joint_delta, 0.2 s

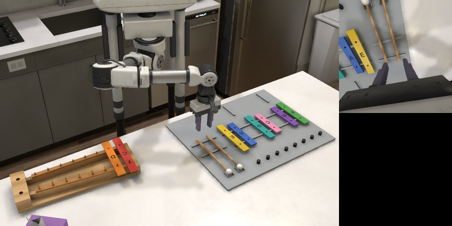R joints 38 106 -81 125 -73 88 67, 583 171 114, 1 -1 -100, 36 -93 1, 40. Torso joints 637. Base. Camera 1746 -129 1041, -80 11 -59, 14 99 0

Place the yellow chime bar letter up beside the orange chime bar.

R405510483462503490549500
